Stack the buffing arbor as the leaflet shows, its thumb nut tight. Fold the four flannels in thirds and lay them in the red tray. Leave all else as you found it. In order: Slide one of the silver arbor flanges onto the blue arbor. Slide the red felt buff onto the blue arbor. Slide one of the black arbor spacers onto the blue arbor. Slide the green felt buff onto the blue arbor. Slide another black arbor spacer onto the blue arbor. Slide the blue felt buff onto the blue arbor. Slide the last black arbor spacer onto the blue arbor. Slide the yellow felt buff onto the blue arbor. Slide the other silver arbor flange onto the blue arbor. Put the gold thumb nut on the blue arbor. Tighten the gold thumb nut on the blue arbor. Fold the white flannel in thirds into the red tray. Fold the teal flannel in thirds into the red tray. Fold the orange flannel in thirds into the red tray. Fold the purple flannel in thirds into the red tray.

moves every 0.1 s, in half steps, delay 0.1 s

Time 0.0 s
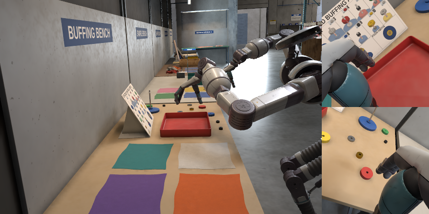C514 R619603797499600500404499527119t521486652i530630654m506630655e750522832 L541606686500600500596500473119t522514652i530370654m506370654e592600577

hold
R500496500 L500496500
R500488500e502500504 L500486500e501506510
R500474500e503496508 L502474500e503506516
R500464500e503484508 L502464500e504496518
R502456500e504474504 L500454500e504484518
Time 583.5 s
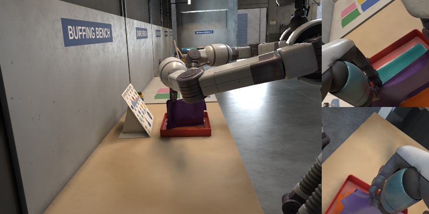C514 R552593672500600500490500401000t522551651i530569654m506567653e658537723 L517599676500600500489500401000t521448652i530430654m506433652e531555540

R500518480 L498516480
R500516480 L498518482
R498516482 L498518482
R498518482 L498518482
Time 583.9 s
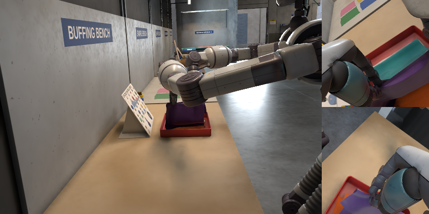C514 R551597667500600500490500401000t522551651i530569654m506567653e656539723 L516603671500600500489500401000t521448652i530430654m506433652e530559535

R498520482 L498518482
R500518482 L498518482
R500516482 L498520482
R498516482 L498518482
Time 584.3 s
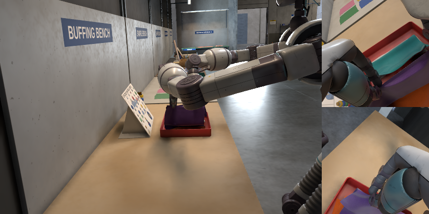C514 R551601664501600500489500401000t522551651i530569654m506567653e655541722 L516606668500600500489500401000t521448652i530430654m506433652e530560532

R498518480 L498518482
R498518480e494500497 L498518482e498504480
R500520482 L498520480
R500518482 L498518480
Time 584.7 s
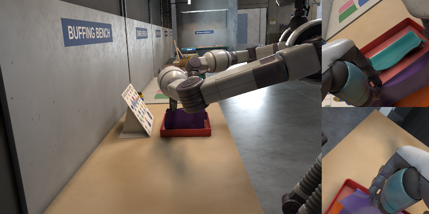C514 R550605659500600500489500401000t522551651i530569654m506567653e653542722 L515610664500600500489500401000t521448652i530430654m506433652e529562527

R500518482 L500520482
R498518482 L497518484
R498518482 L498518482
R500518482 L498520482
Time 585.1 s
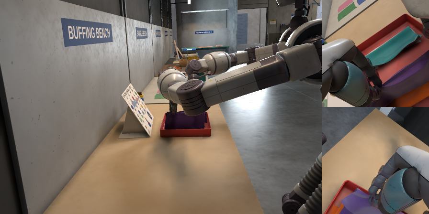C514 R550609656501600500489500401000t522551651i530569654m506567653e651544721 L515615660500600500489500401000t521448652i530430654m506433652e530565523

R500516482 L498518482
R498518480 L498518482
R498518480 L498518482
R500520480 L498520480
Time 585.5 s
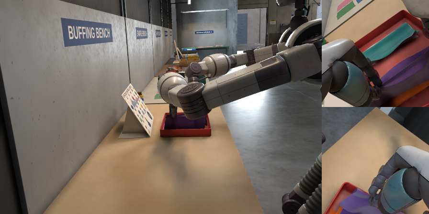C514 R549612652500600500489500401000t522551651i530569654m506567653e650545721 L515618656500600500489500401000t521448652i530430654m506433652e530567521

R500518482 L498518482
R499516484 L499516484
R499512486 L499514486
R499510490 L499512488
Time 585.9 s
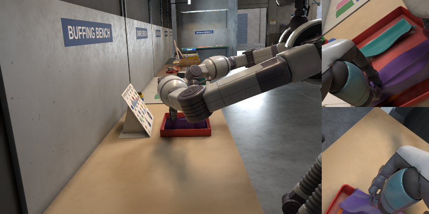C514 R549616648501600500489500401000t522551651i530569654m506567653e648547720 L514622652500600500489500401000t521448652i530430654m506433652e530569516

R499508492 L499508492
L498504498
hold
L500500500
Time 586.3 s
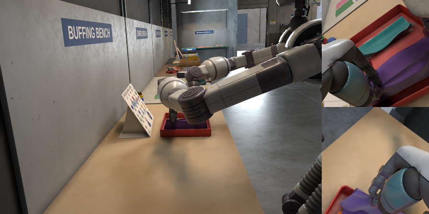C514 R549617647500600500489500401000t522551651i530569654m506567653e647548719 L514623651500600500489500401000t521448652i530430654m506433652e530570515

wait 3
R500496504 L500496504
R501492508 L501492508
R501486512e508486505 L501486512
R503482516 L503482516
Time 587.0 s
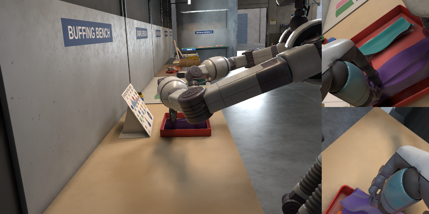C514 R549616648500600500489500401000t522551651i530569654m506567653e648547720 L514622652500600500489500401000t521448652i530430654m506433652e530569517

R502474520 L502476520e494482518
R504472522 L502474522e494480520
R502472522 L502472522
R502472522 L502472522
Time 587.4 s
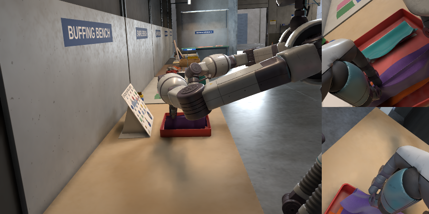C514 R550611652500600500489500401000t522551651i530569654m506567653e651544721 L515617656500600500489500401000t521448652i530430654m506433652e529566521

R502472522 L502472522
R502470524 L502472524
R502472524 L502472524
R502472524 L502474522
